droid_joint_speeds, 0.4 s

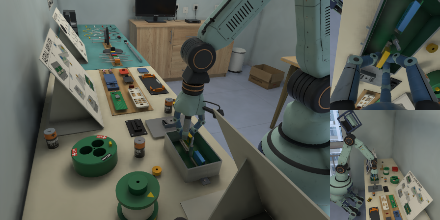R joints -14 7 124 -4 38 -7, 346 87 880, 1 0 -100, 92 40 1, 5, tips 0 -16 146, 7 6 143, -4 6 145. Torso joints 186. Base. Camera 401 634 1287, 2 -86 -51, -100 -6 6

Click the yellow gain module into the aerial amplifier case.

[0.03, 0.08, -0.07, 0.07, 0.09, -0.03, 0.86, 0.000, 0.000, 0.000, 0.000, 0.000, 0.000, -0.003, -0.003, 0.001, 0.000, 0.000, 0.000, 0.000]
